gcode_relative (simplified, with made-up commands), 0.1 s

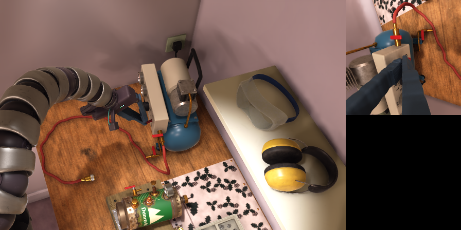R 723 219 224, 58 -28 -77, -70 32 -64, 0. Camera 179 -376 1443, 43 37 -82, 76 -63 12

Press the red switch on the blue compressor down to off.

G91 G1 X-0.1 Y0.2 Z0.0 A0.0 B0.0 C0.0 S0.5
